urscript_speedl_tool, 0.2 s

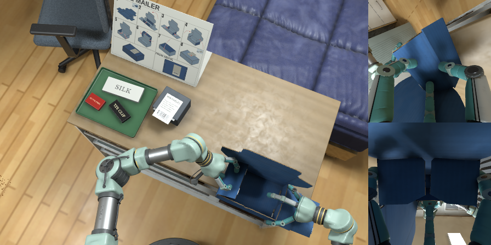R 329 1249 144, -83 41 38, -55 -45 -71, 137, tips 0 -96 137, 75 49 141, -38 22 149. L 161 1213 220, 59 76 -27, -69 65 31, 51, tips 0 28 143, 32 -17 146, -32 -18 146. Base. Camera 2052, 0 94 34, 100 0 0

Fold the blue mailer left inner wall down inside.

speedl(in_tool([0.000, 0.000, 0.000, 0.00, 0.00, 0.00]), a=5) # right
rq_move(26) # right
set_thumb([0.000, -0.022, -0.005]) # right
set_index([0.039, 0.016, -0.008]) # right
set_middle([-0.048, 0.027, -0.001]) # right
speedl(in_tool([-0.002, 0.017, 0.048, -0.61, 0.00, -0.01]), a=5) # left
rq_move(173) # left
set_thumb([0.000, -0.077, -0.018]) # left
set_index([-0.042, 0.028, -0.014]) # left
set_middle([0.038, 0.022, -0.010]) # left
set_base([0.000, 0.000, 0.00])
